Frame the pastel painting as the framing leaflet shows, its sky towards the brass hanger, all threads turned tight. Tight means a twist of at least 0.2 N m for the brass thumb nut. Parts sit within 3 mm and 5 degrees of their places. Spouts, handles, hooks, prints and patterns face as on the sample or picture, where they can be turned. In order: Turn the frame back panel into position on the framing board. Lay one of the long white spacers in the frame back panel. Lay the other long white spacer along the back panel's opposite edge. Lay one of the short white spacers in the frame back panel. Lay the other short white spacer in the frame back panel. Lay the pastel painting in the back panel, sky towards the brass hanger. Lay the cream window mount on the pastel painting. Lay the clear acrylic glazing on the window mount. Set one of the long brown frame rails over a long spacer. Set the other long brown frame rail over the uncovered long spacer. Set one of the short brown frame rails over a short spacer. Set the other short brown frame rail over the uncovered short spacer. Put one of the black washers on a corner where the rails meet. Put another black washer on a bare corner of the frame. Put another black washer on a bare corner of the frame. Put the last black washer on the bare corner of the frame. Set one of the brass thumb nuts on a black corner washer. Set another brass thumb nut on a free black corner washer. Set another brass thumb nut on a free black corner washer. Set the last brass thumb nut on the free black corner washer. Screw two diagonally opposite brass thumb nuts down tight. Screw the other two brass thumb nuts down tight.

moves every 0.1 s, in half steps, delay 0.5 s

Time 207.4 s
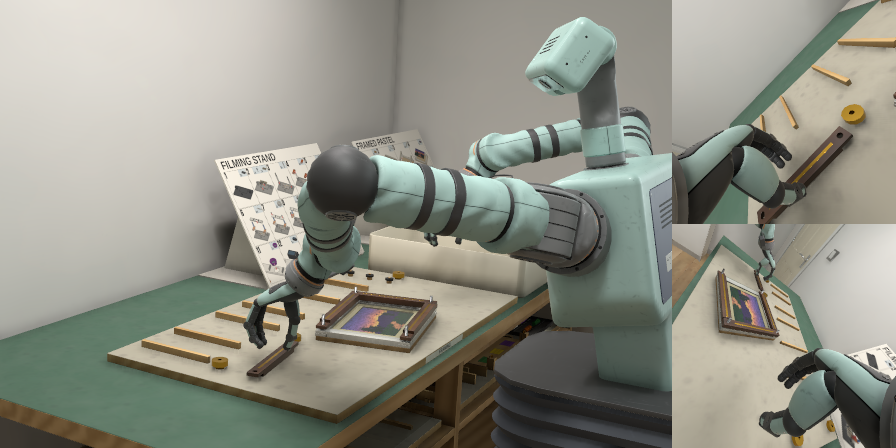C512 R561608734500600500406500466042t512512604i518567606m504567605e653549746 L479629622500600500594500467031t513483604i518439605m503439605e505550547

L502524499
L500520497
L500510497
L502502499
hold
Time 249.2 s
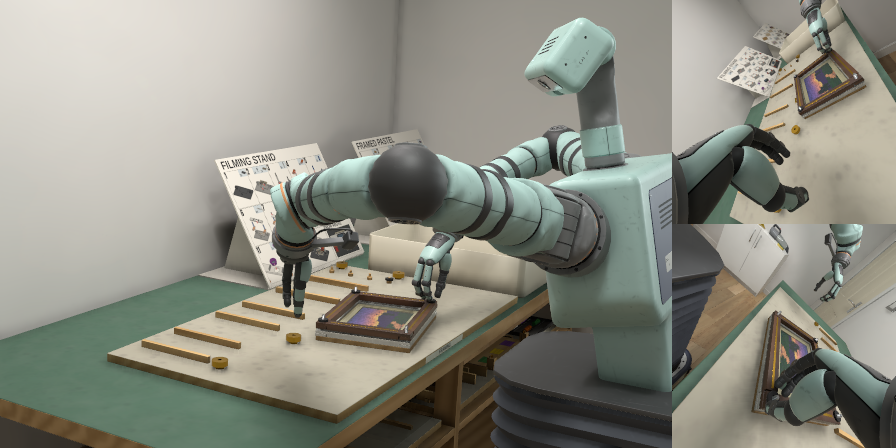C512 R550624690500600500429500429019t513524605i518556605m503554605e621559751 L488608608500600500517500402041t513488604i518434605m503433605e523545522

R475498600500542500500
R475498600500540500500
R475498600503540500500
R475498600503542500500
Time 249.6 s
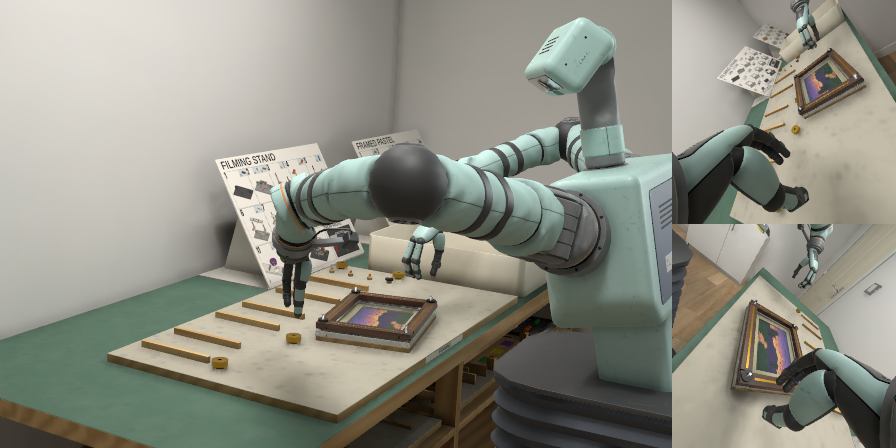C512 R547617703501600500418500443028t513519605i518560605m504560605e628555751 L488608608500600500517500402041t513488604i518434605m503433605e523545522

R477502599501540502500e487502500
R478524588501536502500e477510501
R483546570503530500500e473520502 Le497494505
R490550540503518500500
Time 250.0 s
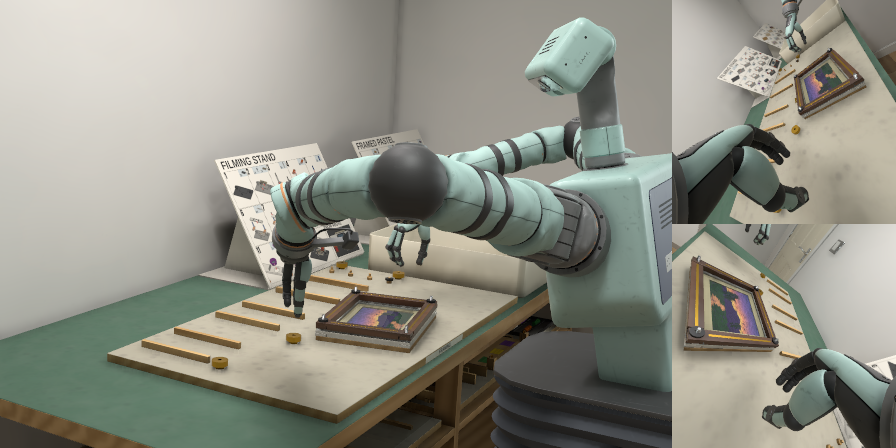C512 R541617725501600499404500472029t513519605i518560605m504560605e632555751 L488608608500600500517500402041t513488604i518434605m503433605e523545522

R498542513
R503524500
R502506499
hold
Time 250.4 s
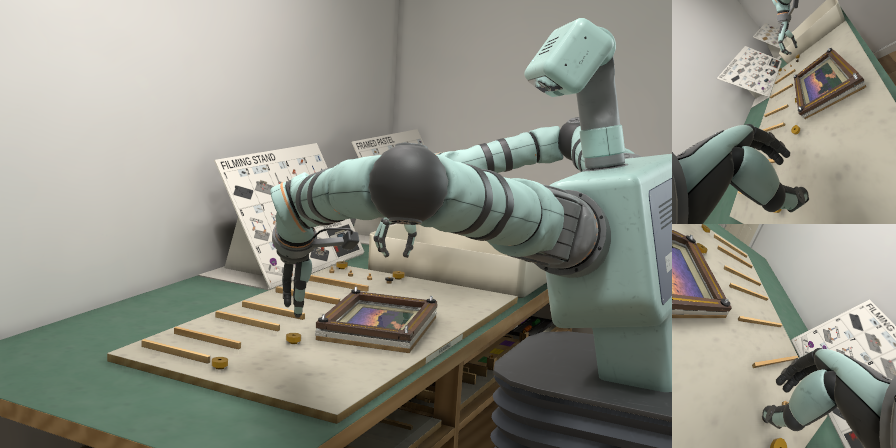C512 R535620747500600499400500501029t513519605i518560605m504560605e629556751 L488608608500600500517500402041t513488604i518434605m503433605e523545522

hold
hold
hold
R502510499
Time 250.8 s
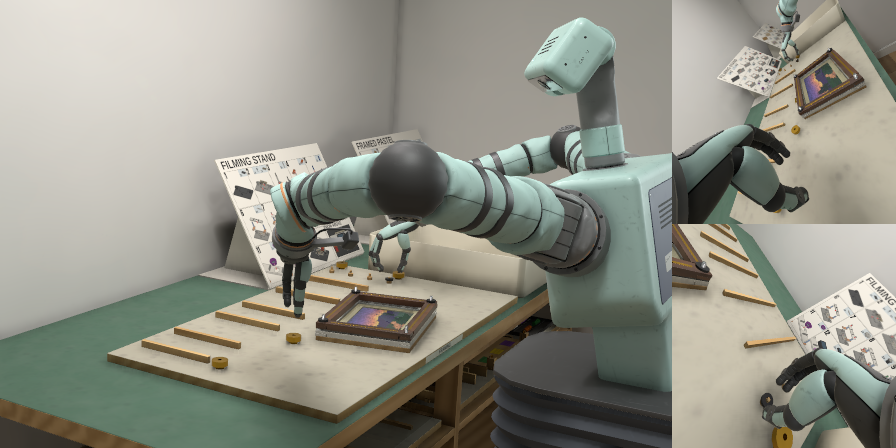C512 R534629752500600500400500509029t513519605i518560605m504560605e627560751 L488608608500600500517500402041t513488604i518434605m503433605e523544523

R502522499
R502522499
R502518499
R502510499
hold
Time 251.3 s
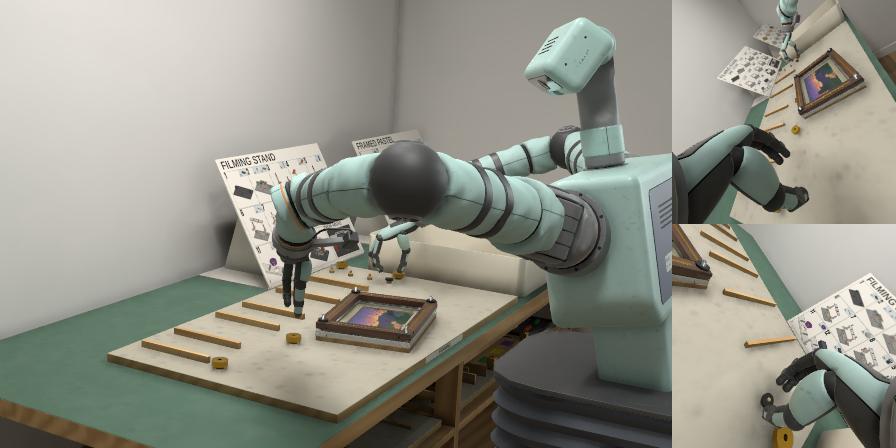C512 R534629752500600500400500509029t513519605i518560605m504560605e626560751 L488608608500600500517500402041t513488604i518434605m503433605e523544523

R502496499
hold
hold
hold
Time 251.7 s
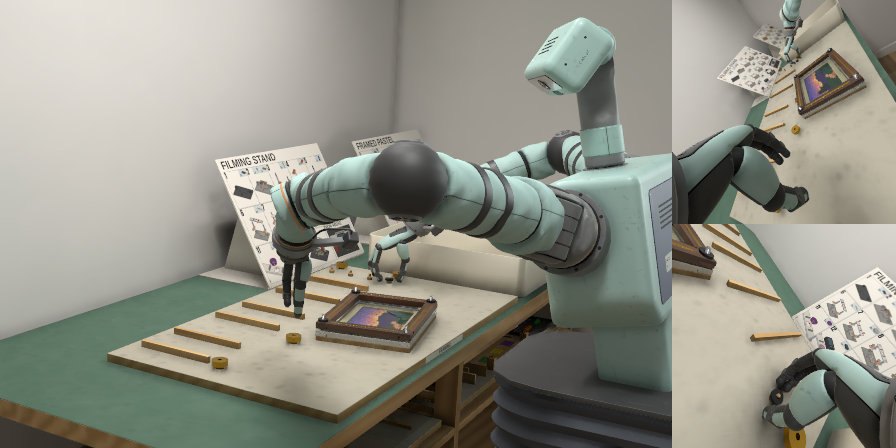C512 R534634752500600500400500509029t513519605i518560605m504560605e625562752 L488608608500600500517500402041t513488604i518434605m503433605e523544523

hold
Rt500504500i500498500m500498500
Rt500506500i500496500m500496500
Rt500506500
Rt500505500i500496500m500496500
Rt500504500i500496500m500496500
Rt500504500i500496500m500496500
Rt500505500i500496500m500496500
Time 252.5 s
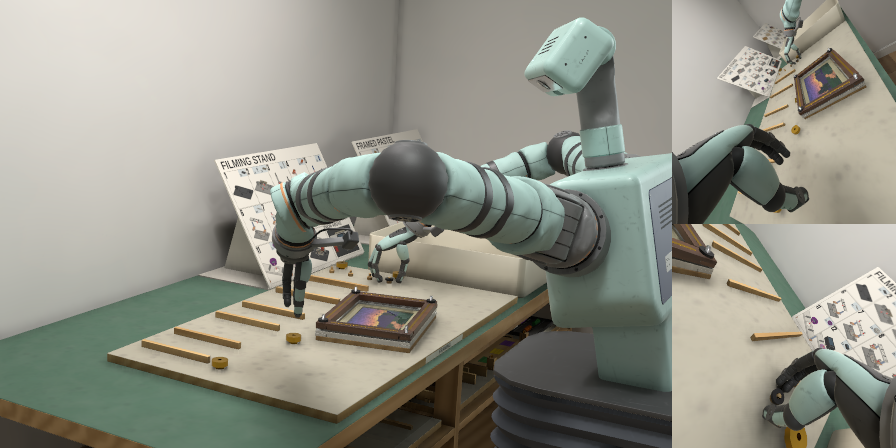C512 R534634752500600500400500509026t513520605i518559605m504559605e625563752 L488608608500600500517500402041t513488604i518434605m503433605e523544523

Rt500500499i500496500m500496500
Ri500501500m500496500
Rt500505498i500498499m500500499
Rt501511497i500497498m500500499
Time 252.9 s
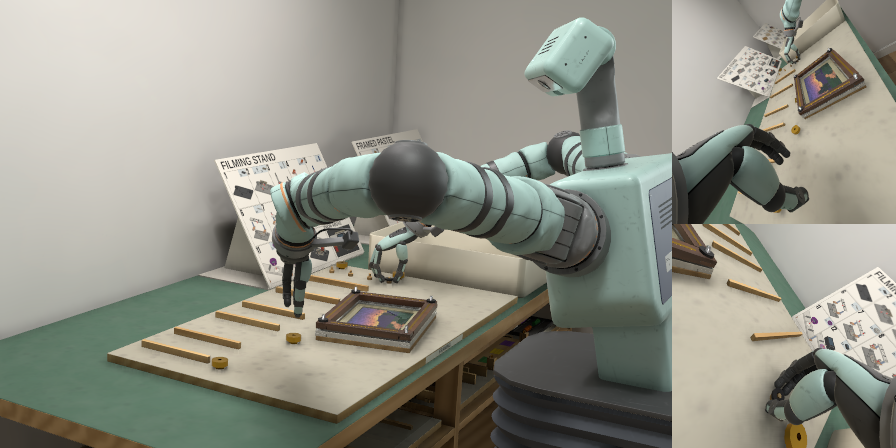C512 R534634752500600500400500509015t513526605i518554605m504554605e625563752 L488608608500600500517500402041t513488604i518434605m503433605e523544523

Ri500496499
Rt500509498m500498499
Rt500508498
Ri499496499
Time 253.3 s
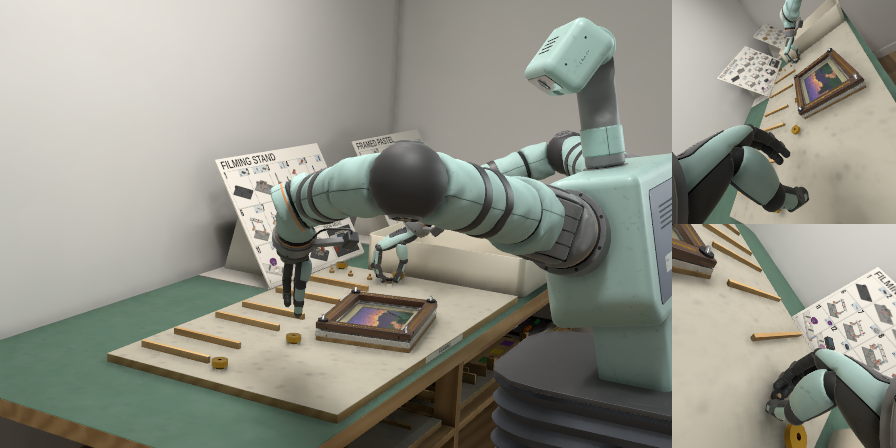C512 R534634752500600500400500509013t513526604i518552605m504551605e625563752 L488608608500600500517500402041t513488604i518434605m503433605e523544523

hold
Ri499495499
hold
R502494499t501509498
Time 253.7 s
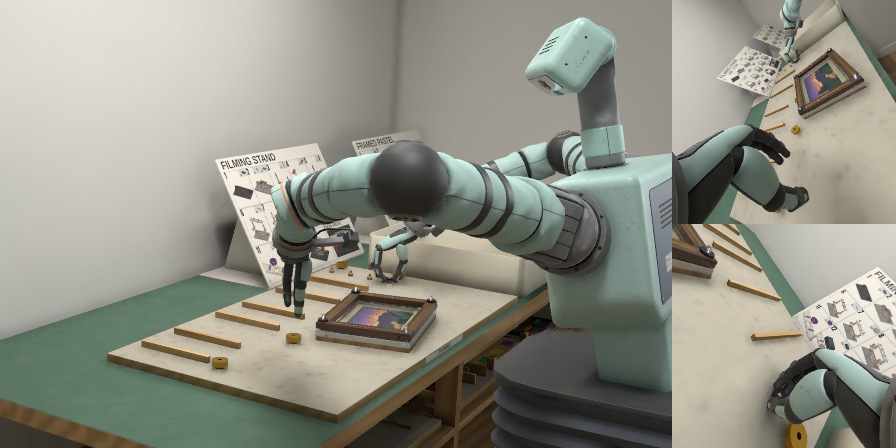C512 R534634752500600500400500509011t513529604i518552605m503552605e625563752 L488608608500600500517500402041t513488604i518434605m503433605e523544523

R502492499i500495498
R500488500
R500484500m500497499
R502480499t500511496
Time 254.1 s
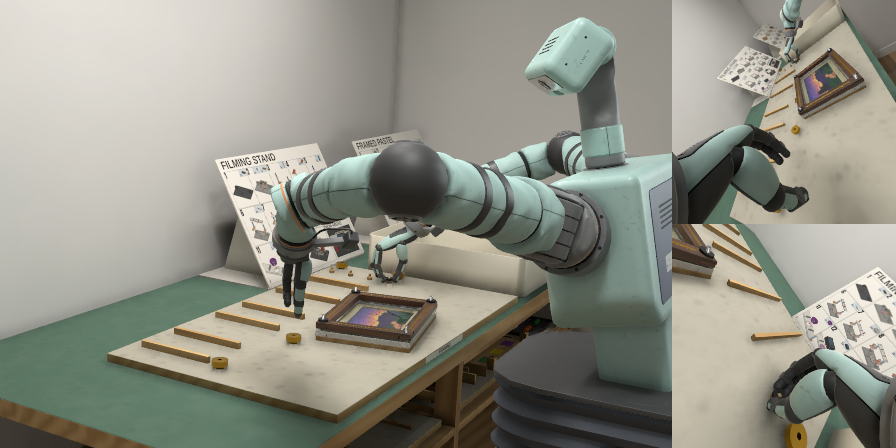C512 R534634752500600500400500509011t513528604i517552605m503552605e625563752 L488608608500600500517500402041t513488604i518434605m503433605e523544523

R503474497i500494498
R502448487
R503424473
R503434442
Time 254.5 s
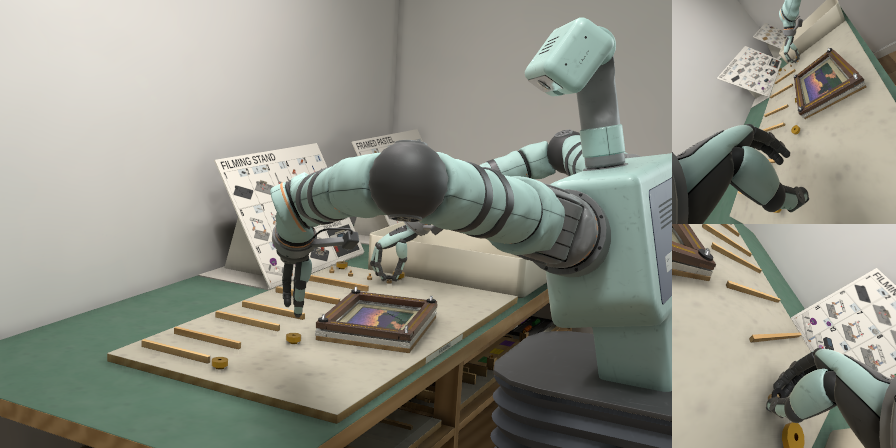C512 R534633752500600500400500509011t513528605i518551605m503552604e625562752 L488608608500600500517500402041t513488604i518434605m503433605e523544523

R502460414
R502482401
R502494395e470492496
R502498395
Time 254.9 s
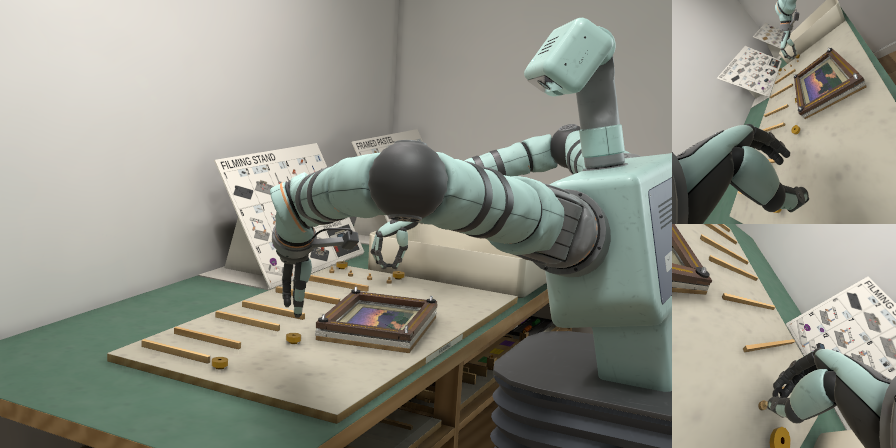C512 R533624750500600500400500509010t513530604i518552605m503552605e627559751 L488608608500600500517500402041t513488604i518434605m503433605e523544523

R502496395
R502496395
R504498397
R505498395
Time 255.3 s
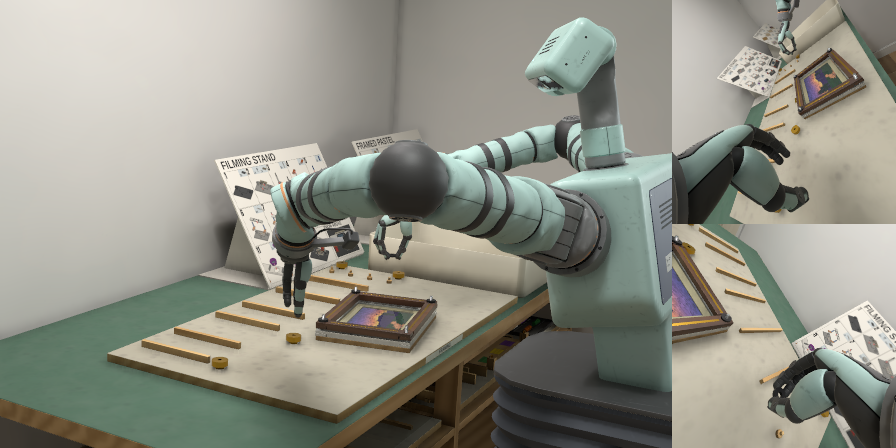C512 R534617732500600500400500509010t512530604i518552605m503552605e627555751 L488608608500600500517500402041t513488604i518434605m503433605e523544523

R504496394
R502498395
R504498397t501509498i499493498m501496499
R504498397e412494449
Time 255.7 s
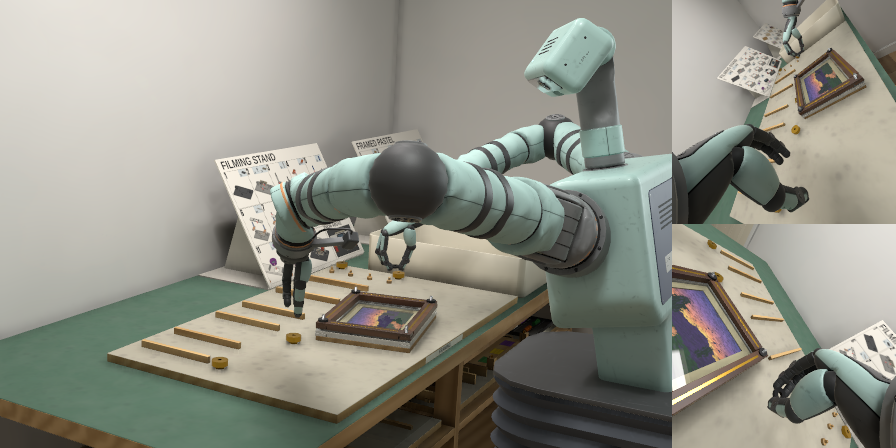C512 R534617709500600501400500509010t512530604i518552605m503552605e618554749 L488608608500600500517500402041t513488604i518434605m503433605e523544523

R504496397
R504496397
R504498397
R504498397
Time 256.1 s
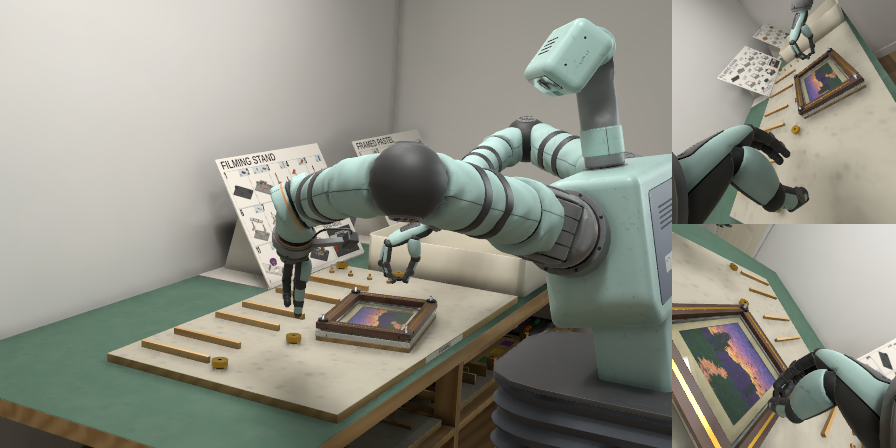C512 R534617685500600500400500509010t512530604i518552605m503552605e601555745 L488608608500600500517500402041t513488604i518434605m503433605e523544523

R505500401
R506512424
R504524452
R503522479t502510496i499494498
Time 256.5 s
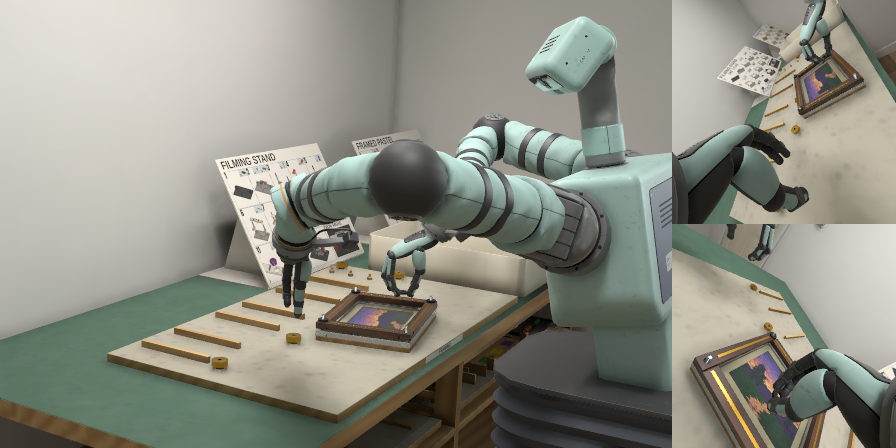C512 R535617662500600501400500509010t512529605i518551605m504552605e582553732 L488608608500600500517500402041t513488604i518434605m503433605e523544523

R503512495
R503504500
R504502502
hold
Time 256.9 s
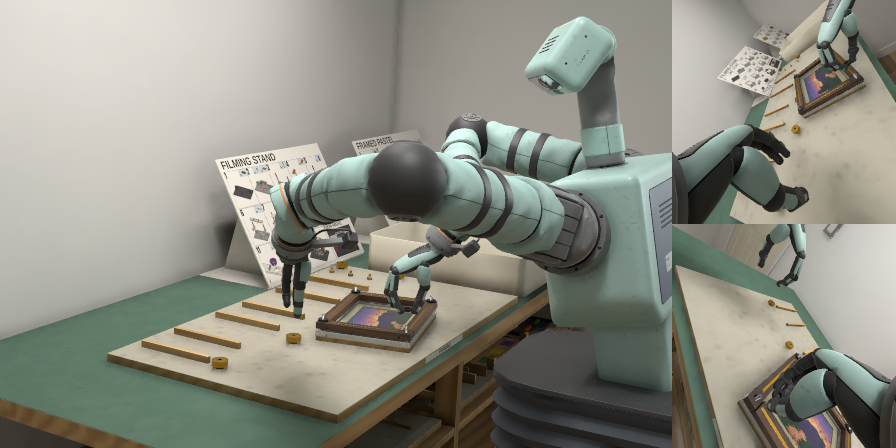C512 R535620643500600501400500509010t512529605i518551605m504552605e567552713 L488608608500600500517500402041t513488604i518434605m503433605e523544523

R501498502
hold
hold
hold
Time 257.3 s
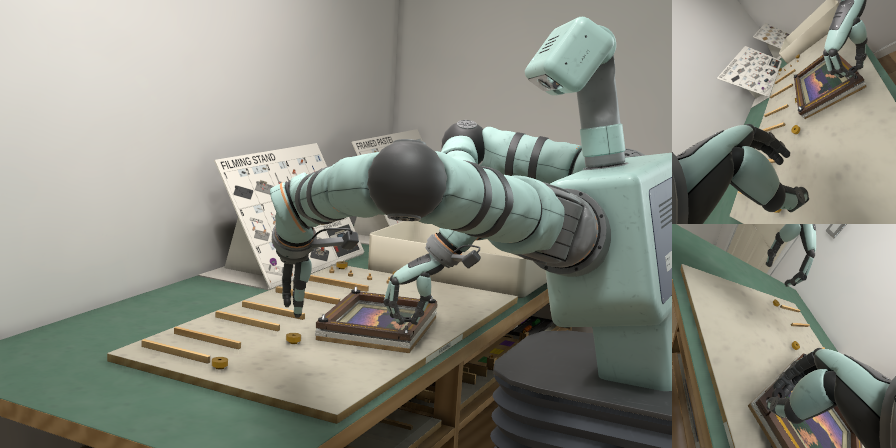C512 R535623642500600500400500509010t513529604i517551605m504552605e565555710 L488608608500600500517500402041t513488604i518434605m503433605e523544523

hold
hold
hold
hold
R503502500
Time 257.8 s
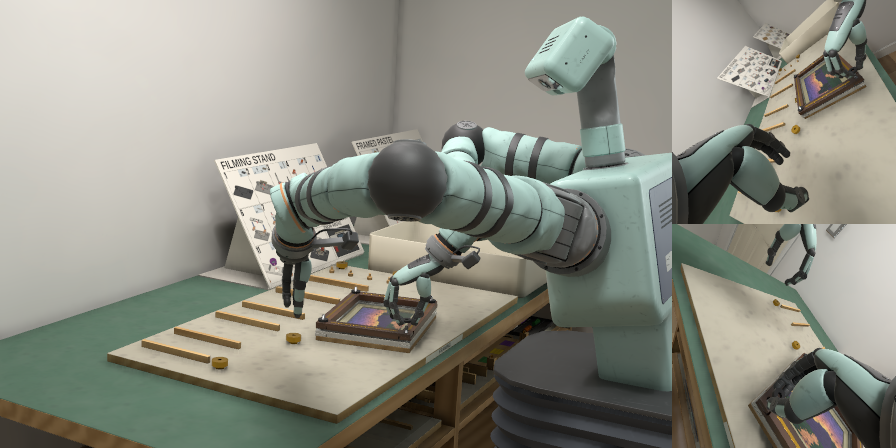C512 R535623642500600500400500509010t513529604i517551605m504552605e565556711 L488608608500600500517500402041t513488604i518434605m503433605e523544523

R501508502
R501506502
R501502502
R502500499
hold
R504498499t500509498m500496498
hold
R506498500
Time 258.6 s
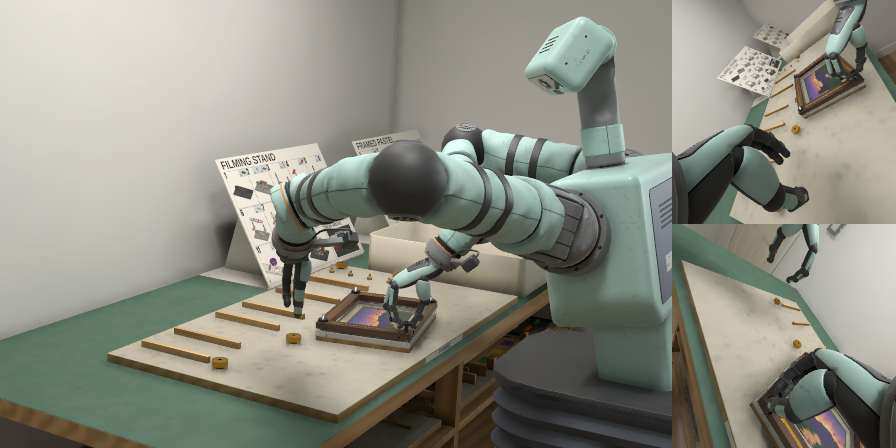C512 R535624642500600500400500509010t513529604i517551605m504552605e565557711 L488608608500600500517500402041t513488604i518434605m503433605e523544523

hold
R503498503
hold
R501500502
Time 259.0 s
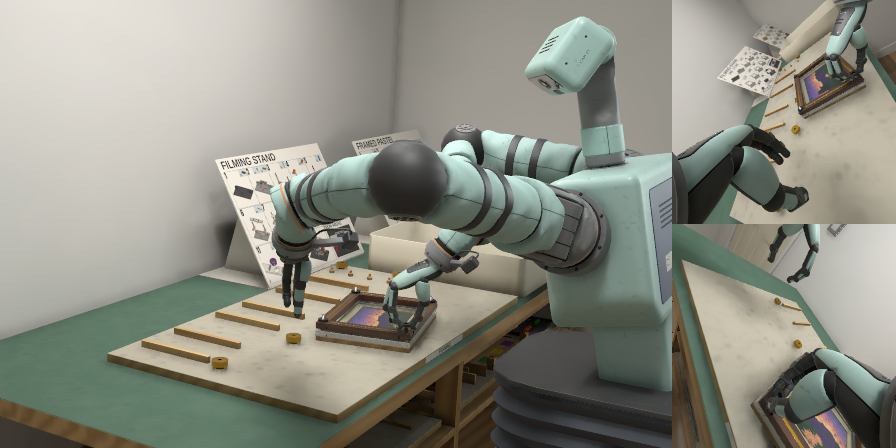C512 R535625642500600500400500509010t513529604i517551605m504552605e565557710 L488608608500600500517500402041t513488604i518434605m503433605e523544523

R502500499
hold
hold
hold
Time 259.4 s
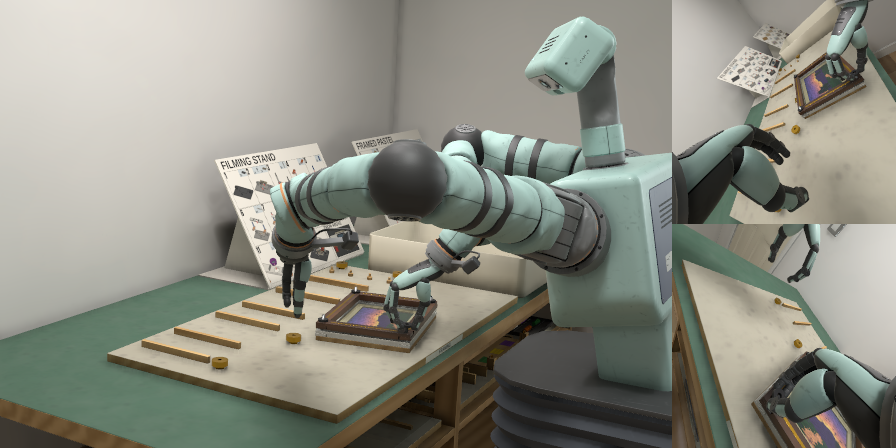C512 R535625642500600500400500509010t513528605i517551605m504552605e565557711 L488608608500600500517500402041t513488604i518434605m503433605e523544523

hold
hold
R503500500t501505498i500497499m500498499 L502504533t500497500i500501500m500501500
Rt501500500i500500501m500499500 L501510565t500493500i500504500m500502500
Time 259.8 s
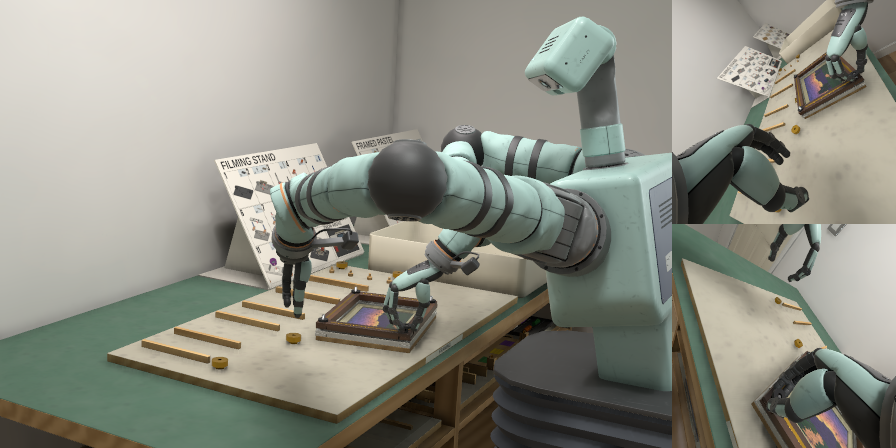C512 R535625642500600500400500509010t513528605i517551605m504552605e565558711 L488608608500600500517500402041t513488604i518434605m503433605e523544523

R501500502t500499500i500501500m500501500 L499516588t500498500i500501500m500501500
Rt500498500i500502500m500502500 L498518602t500495500i500503500m500502500
Rt500498500i500502499m500503500 L499520606t500502500i500499500m500501500
R504492499t500497500i500503500m500503500 L500524605
R506474500t500491500i500509500m500508500 L500540592t500503500i500499500
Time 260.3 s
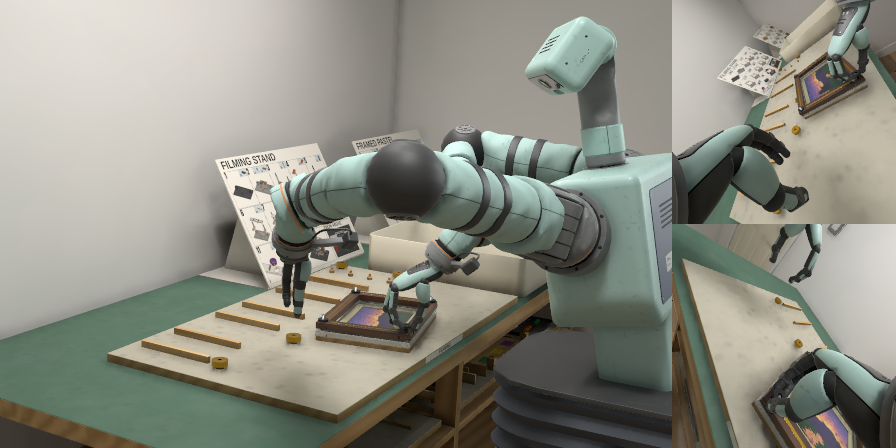C512 R535626642500600500400500509011t512528605i517551605m504552605e565558711 L488609611500600500517500402041t513487604i518434605m503433605e521544525

R507458508t500491499m500508500 L501556575
R511454538500496500500i500507500m500506500 L502556543e479524558
R521460571500490500500t500496500 L503544516
R530472590500486500500 L504522505
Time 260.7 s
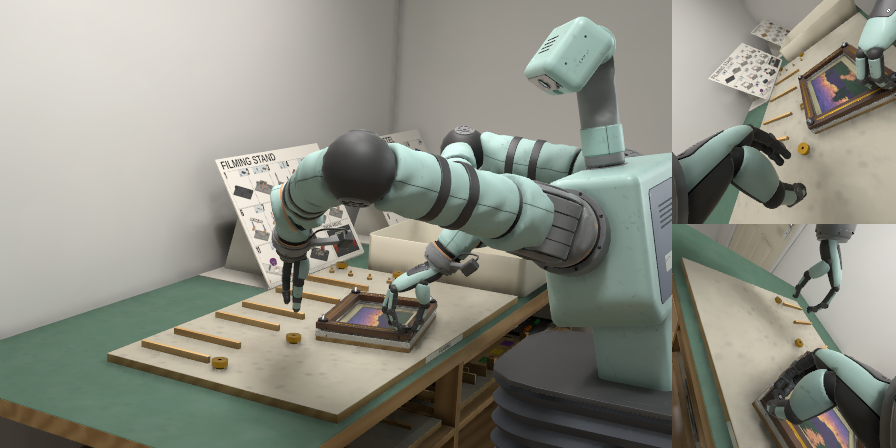C512 R535626642500600500400500509015t512526605i517553605m503554605e565558710 L487614632501600499517499402034t513483604i518436605m503435605e508544543

R531484597500486500500 L503504500501500502500
R531488600500488500500 L503498500
R531488600502488499500
R531488600502486499500
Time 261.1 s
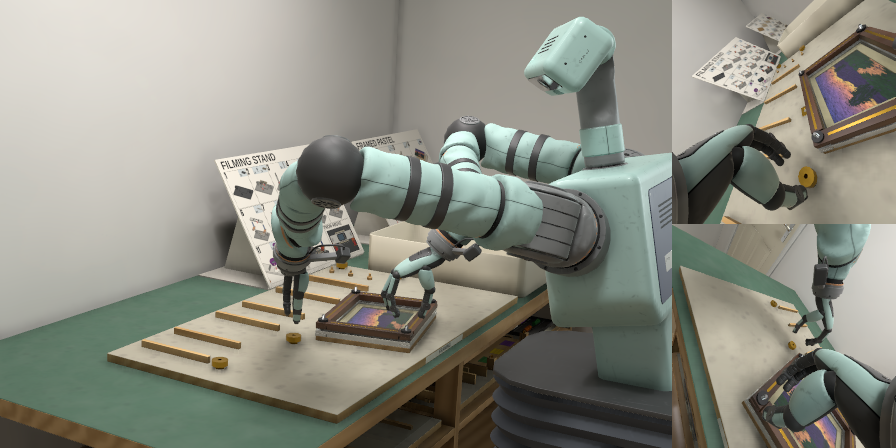C512 R536619645500600500400500508031t512518604i517561605m503562605e568553715 L486625647501600499517499401037t513486604i518435605m503436605e501548560

R531490600500486500500
R531488600501486502500
R531488600503486500500
R531488600502486499500
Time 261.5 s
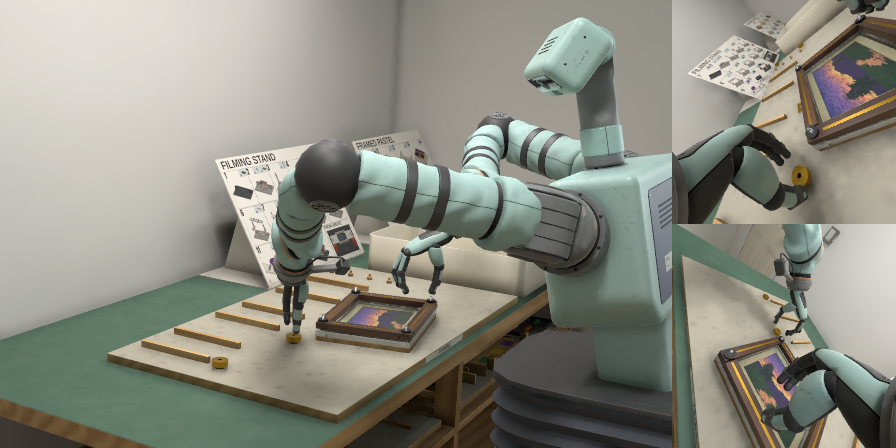C512 R542615666500600499400500497034t512515605i518562605m503563605e588553736 L486628648500600500517500401037t513486604i518435605m503436605e500550561

R528488600502486499500
R528488600500486500500
R529488599500486500500
R529488599503486500500
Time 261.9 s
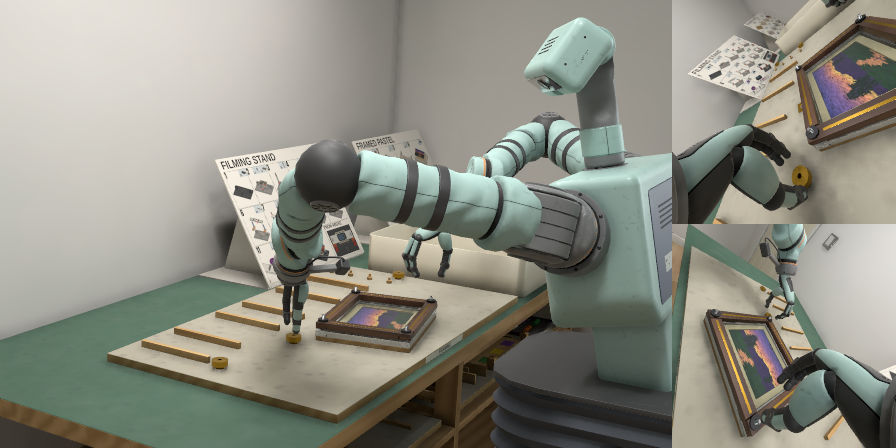C512 R548613689499600499401499486035t512515605i518563605m503563605e617553749 L486628648500600500517500401037t513486604i518435605m503436605e500550561

R527488593503486500500
R521490571502490499500
R516492547502492499500
R508494522
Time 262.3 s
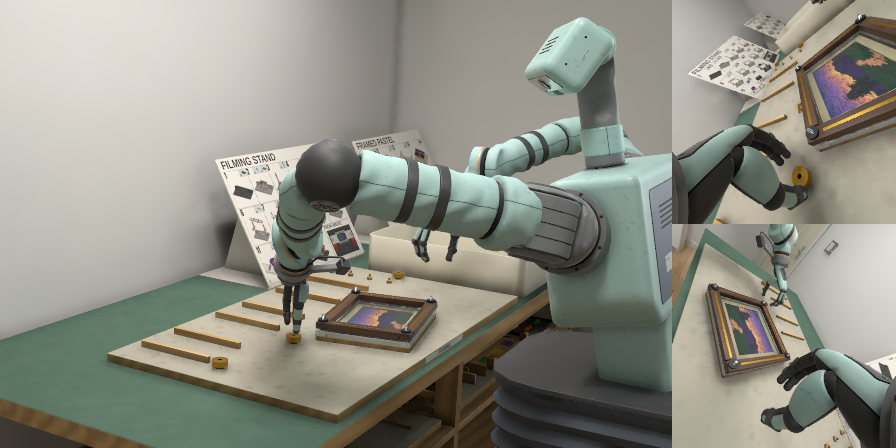C512 R554611711500600499403500476035t512516605i517563605m503563605e641549749 L487628648500600500517500401037t513486604i518435605m503436605e500550561

hold
hold
hold
hold
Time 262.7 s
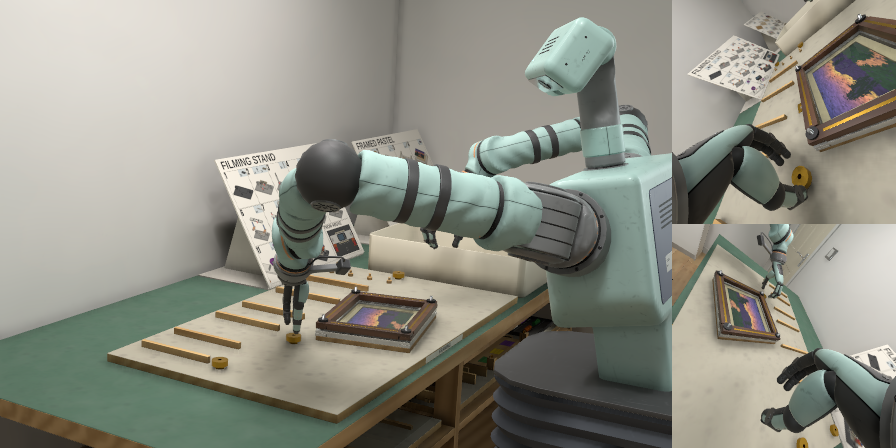C512 R560609731500600499405499468035t512516605i517563605m503563605e652548746 L487628648500600500517500401037t513486604i518435605m503436605e500550561

hold
hold
R499498496
hold
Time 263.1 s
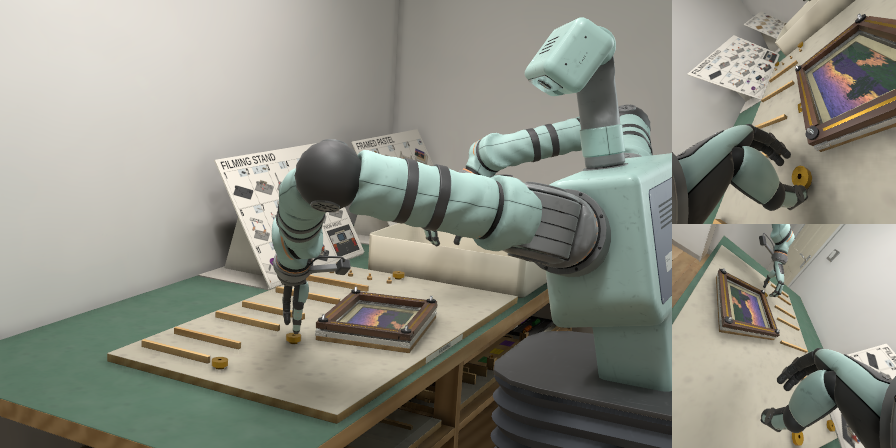C512 R561608734500600500406500466035t512516605i517563605m503563605e653548746 L487628648500600500517500401037t513486604i518435605m503436605e500550561

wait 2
L503510497
L502522499
L502524499
L502520496
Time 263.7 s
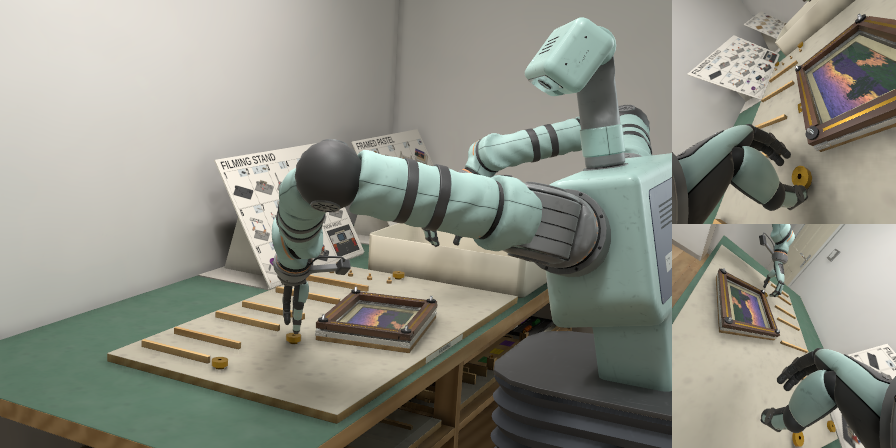C512 R561609734500600500406500466035t512516605i517563605m503563605e653548746 L486628648500600500517500401037t513486604i518435605m503436605e500550561

hold
L502500499
hold
hold
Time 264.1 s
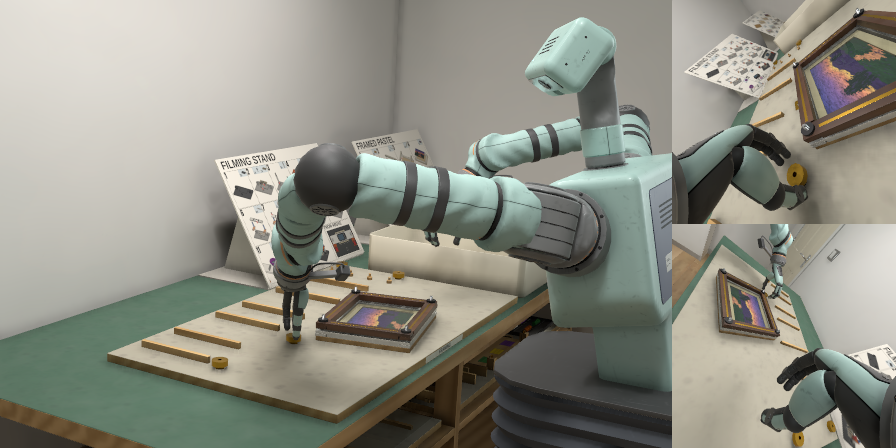C512 R561609734500600500406500466035t512516605i517563605m503563605e653548746 L487632648500600500517500401037t513486604i518435605m503436605e500551562

hold
Lt500495500i500505500m500506500
Lt500489500i500511500m500511500
Lt500488500i500512500m500512500
Lt500498500i500501500m500501500
Lt501495499i500502499m500500499
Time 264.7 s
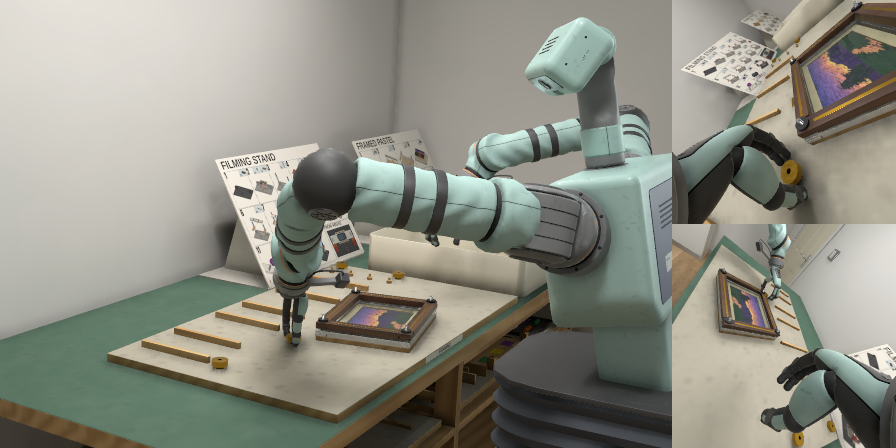C512 R561609734500600500406500466035t512516605i517563605m503563605e653548746 L486634648500600500517500401037t513486604i518435605m503436605e500553562

Lt501490497i499504498m500500498
Li499506498
Lt501491498i499507498m500504499
hold
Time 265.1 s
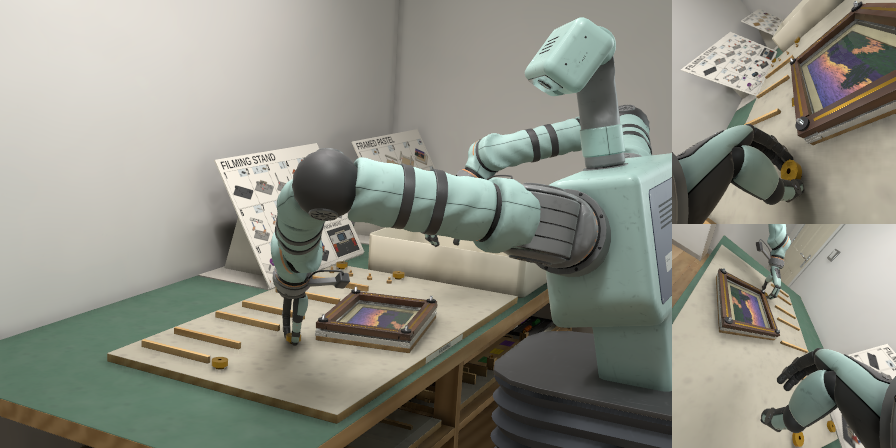C512 R561609734500600500406500466035t512516605i517563605m503563605e653548746 L486634648500600500517500401021t513479605i518444606m503445606e500553562

hold
L503480497
L504460499t500491498
L516434497500506500500
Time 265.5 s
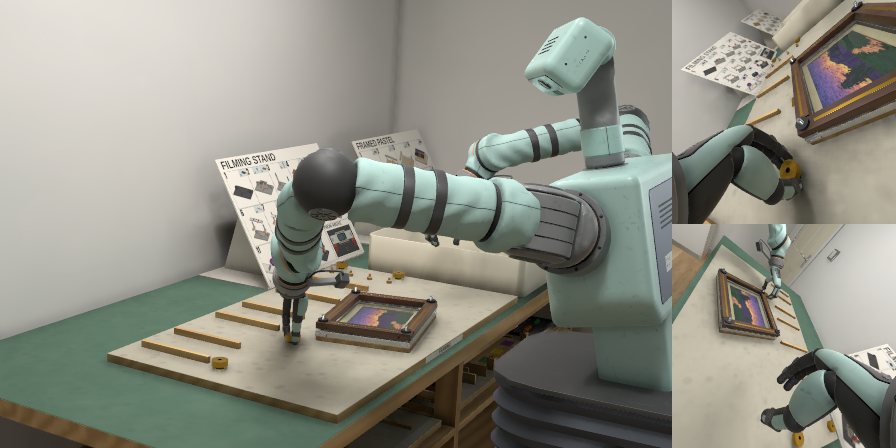C512 R561609734500600500406500466035t512516605i517563605m503563605e653548746 L486634648500600500517500401021t513476604i517443605m503443604e500553562

L532420494500516500500
L556436492500528500500
L580462489500540500500
L592484487500548500500e501502489
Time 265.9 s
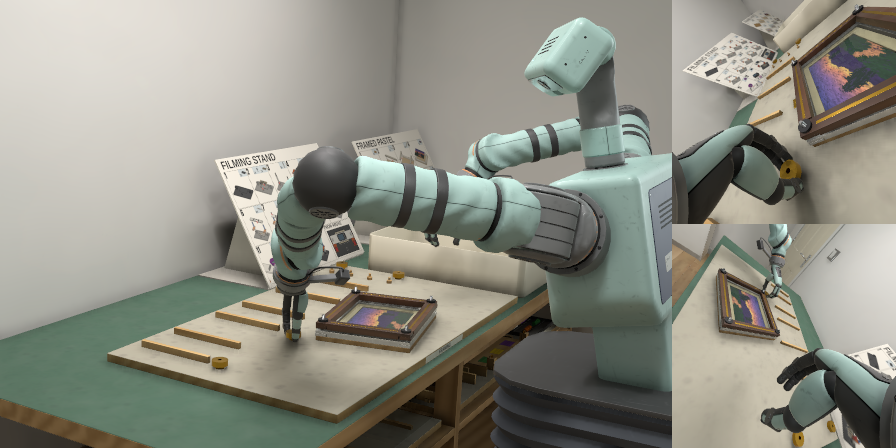C512 R560609734500600500406500466035t512516605i517563605m503563605e653548746 L486631648500600500517500402020t513477604i517444605m503444605e500552562

L592494487499548498500e499506496
L592498487500548497500e495508504
L593500486500548497500e495512507
L593498486500548500500
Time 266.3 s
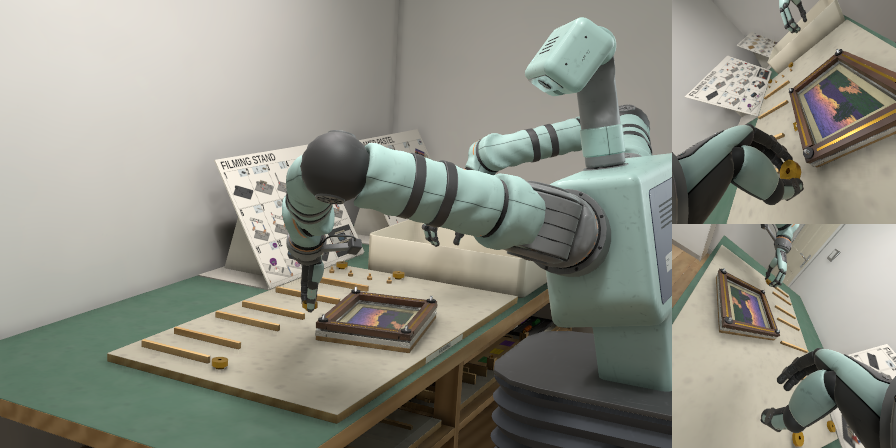C512 R561609734500600500406500466035t512516605i517563605m503563605e653548746 L496618647499600500502500400020t512477604i517444605m503444605e502546557

L590498489500546500500
L576506490499538498500
L555514490499528498500
L529514494500516497500
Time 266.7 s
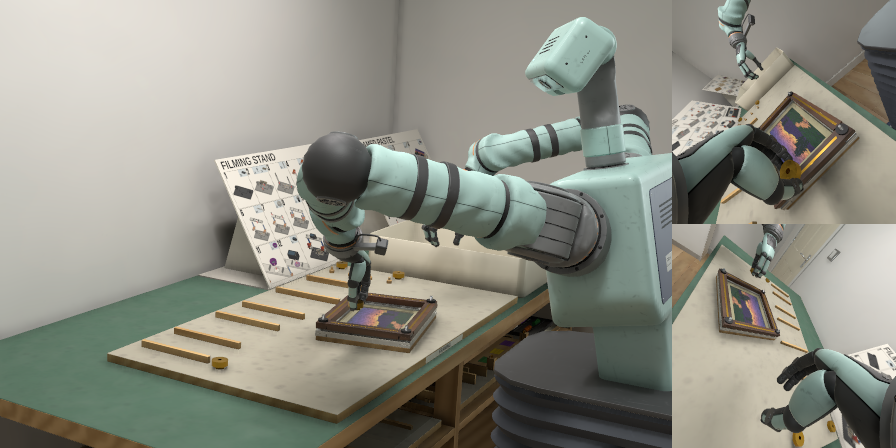C512 R561609734500600500406500466035t512516605i517563605m503563605e653548746 L515617644500600500466500406020t512477604i517444605m503444605e503546555

L510508497
L502504499
L502504499
hold
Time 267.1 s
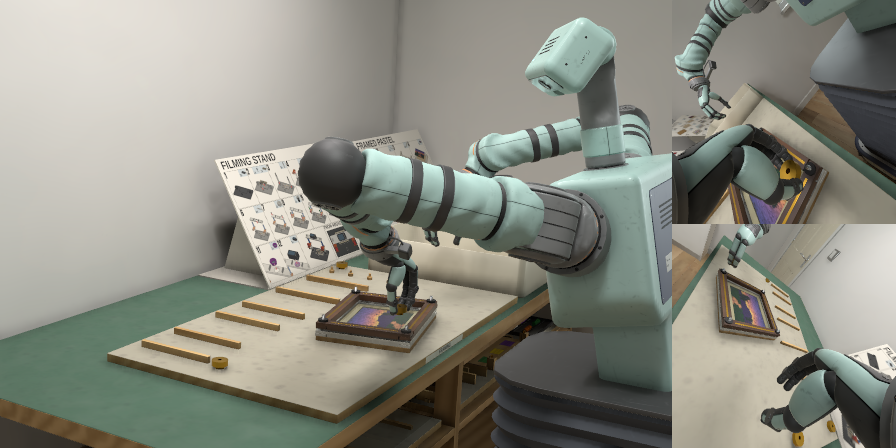C512 R561609734500600500406500466035t512516605i517563605m503563605e653548746 L533618642499600500439499421020t512477604i517444605m503444605e501548558

hold
hold
hold
hold
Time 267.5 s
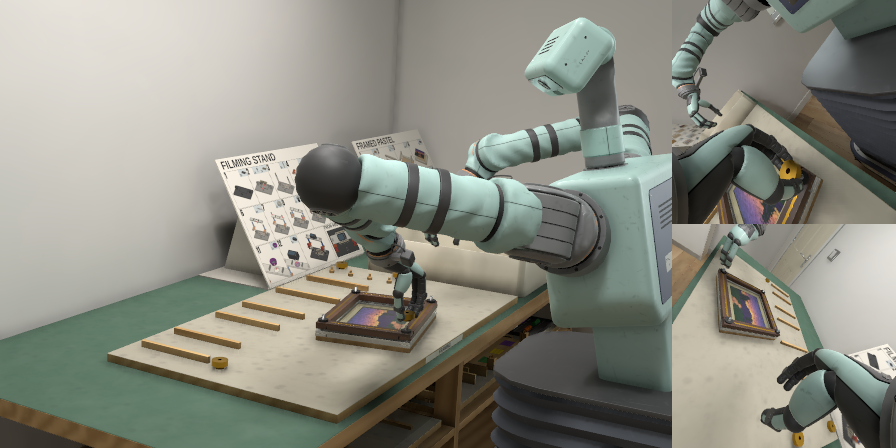C512 R561609734500600500406500466035t512516605i517563605m503563605e653548746 L535620642500600500436500424020t512477604i517444605m503444605e500551560

hold
L502500499500500503500
L503506497
L503510497
L500510497
hold
L502500499
hold
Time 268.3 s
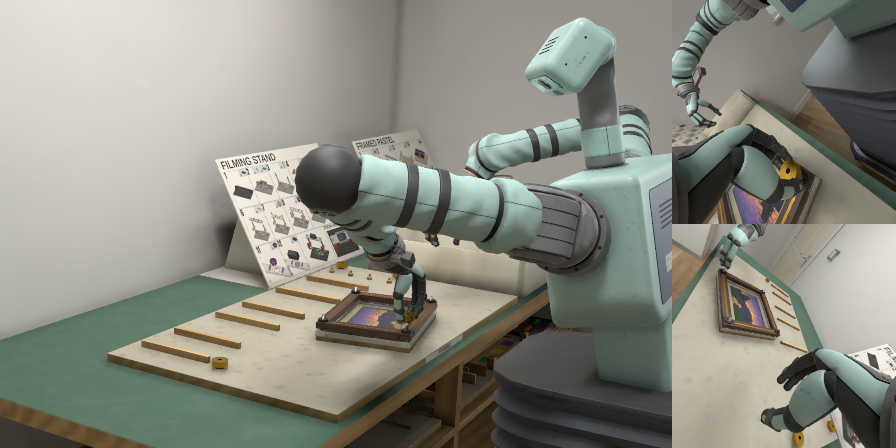C512 R561609734500600500406500466035t512516605i517563605m503563605e653548746 L535621642500600500436500423020t512477604i517444605m503444605e500551560

hold
hold
hold
hold
